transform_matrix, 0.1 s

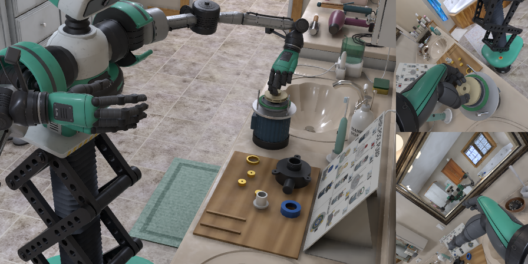R 426 -334 585, 31 95 -4, 95 -31 6, 96, tips 15 -12 123, 21 106 124, 4 106 125, -13 107 122, -28 104 102. L 402 573 210, -2 0 -100, 0 100 0, 29, tips 16 -25 124, 24 -69 125, 6 -69 125, -10 -43 56, -22 -42 51. Base. Camera 1015 -1106 1077, -41 75 -51, 87 50 4
right matrix: -0.047 0.950 0.309 0.426 0.060 -0.306 0.950 -0.334 0.997 0.063 -0.042 0.585; gripper: 0.096; thumb: 0.015 -0.012 0.123; index: 0.021 0.106 0.124; middle: 0.004 0.106 0.125; ring: -0.013 0.107 0.122; little: -0.028 0.104 0.102
left matrix: -1.000 -0.002 -0.016 0.402 -0.002 1.000 -0.001 0.573 0.016 -0.001 -1.000 0.210; gripper: 0.029; thumb: 0.016 -0.025 0.124; index: 0.024 -0.069 0.125; middle: 0.006 -0.069 0.125; ring: -0.010 -0.043 0.056; little: -0.022 -0.042 0.051
base: 0.000 0.000 0.000

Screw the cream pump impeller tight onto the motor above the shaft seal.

left matrix: -0.936 -0.353 -0.011 0.403 -0.353 0.936 0.001 0.573 0.010 0.005 -1.000 0.211; gripper: 0.035; thumb: 0.016 -0.021 0.124; index: 0.024 -0.073 0.125; middle: 0.006 -0.074 0.124; ring: -0.010 -0.043 0.057
